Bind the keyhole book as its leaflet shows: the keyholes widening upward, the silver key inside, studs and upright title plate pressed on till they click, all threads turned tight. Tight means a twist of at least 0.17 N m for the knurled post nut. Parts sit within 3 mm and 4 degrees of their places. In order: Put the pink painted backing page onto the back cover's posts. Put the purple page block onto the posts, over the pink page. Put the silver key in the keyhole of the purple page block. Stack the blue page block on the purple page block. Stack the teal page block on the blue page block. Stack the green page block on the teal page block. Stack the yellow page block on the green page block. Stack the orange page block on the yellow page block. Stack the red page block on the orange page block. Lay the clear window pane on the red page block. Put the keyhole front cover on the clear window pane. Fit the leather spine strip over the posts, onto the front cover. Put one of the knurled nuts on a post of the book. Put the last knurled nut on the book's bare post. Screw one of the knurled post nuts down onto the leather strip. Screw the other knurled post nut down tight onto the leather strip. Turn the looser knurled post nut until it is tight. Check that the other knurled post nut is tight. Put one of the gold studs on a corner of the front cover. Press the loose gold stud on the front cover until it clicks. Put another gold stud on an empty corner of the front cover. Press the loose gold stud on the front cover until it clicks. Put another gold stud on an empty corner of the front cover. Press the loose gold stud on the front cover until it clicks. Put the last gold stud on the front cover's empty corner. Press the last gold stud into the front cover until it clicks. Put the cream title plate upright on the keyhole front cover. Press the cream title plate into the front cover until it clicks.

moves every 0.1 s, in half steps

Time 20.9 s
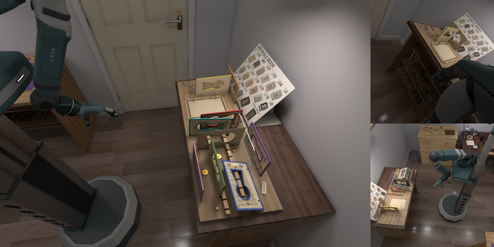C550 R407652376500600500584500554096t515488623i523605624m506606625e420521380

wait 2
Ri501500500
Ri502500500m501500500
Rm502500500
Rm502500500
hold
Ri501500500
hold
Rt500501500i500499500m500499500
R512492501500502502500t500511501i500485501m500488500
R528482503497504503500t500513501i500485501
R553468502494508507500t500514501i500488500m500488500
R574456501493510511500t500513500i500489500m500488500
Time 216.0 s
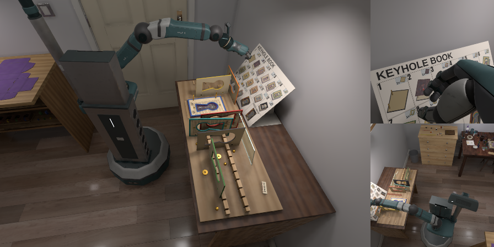C550 R583640492544576548576498435020t515530625i524564625m507564625e448604481

B555500500
B551500500
B545500500
B539500500
B533500500
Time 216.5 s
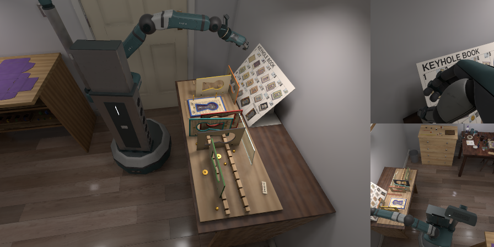C550 R585640516544576548576498435020t515530625i524564625m507564625e449604506

B528500500
B522500500
B515500500
B508500500
B502500498
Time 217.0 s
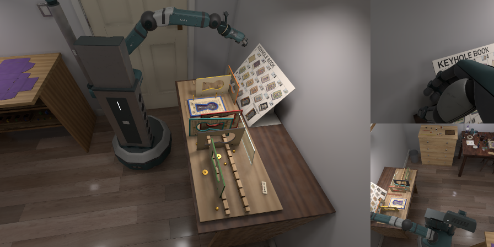C550 R585640525544576548576498435020t515530625i524564625m507564625e450604517

B500500491
B500500479
R500500500 B500500466
R500500498 B500500455
B500500446
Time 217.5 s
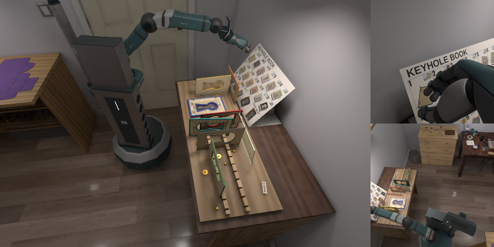C550 R586640503549576543568498426020t515530625i524564625m507564625e451604511

R500500500 B500500438
B500500430
R499500498 B500500425
B500500423
B500500421
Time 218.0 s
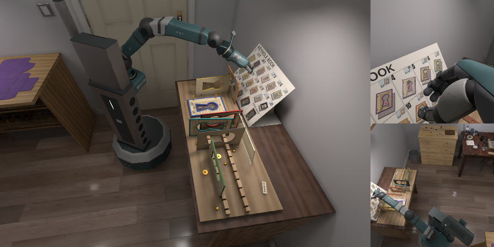C550 R579640450559576528546498411020t515530625i524564625m507564625e451604495

B500500420
B500500423
B500500428
B500500433
B500500440
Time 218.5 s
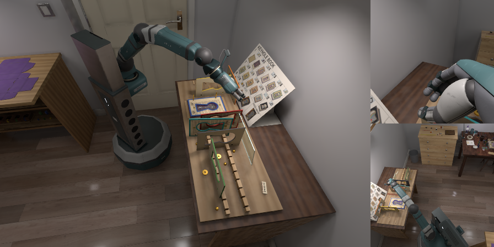C550 R558640401564576512520498402020t515530625i524564625m507564625e447604479

B500500449
R500498500 B500500460
B500500471
R501500502 B500500483
hold
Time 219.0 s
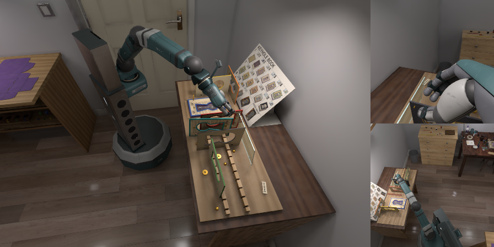C550 R546640383565575504509498400020t515530625i524564625m507564625e443604471

R501500502
hold
hold
R497520503
R494540509500498502500
R493548511
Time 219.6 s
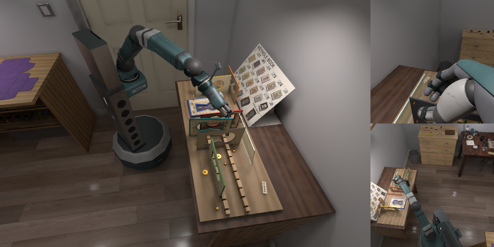C550 R546645384565576505510498400020t515530625i524564625m507564625e443603472

R494544509501498502500
R495526505
R498508501
R500500500500500500500
R499500498
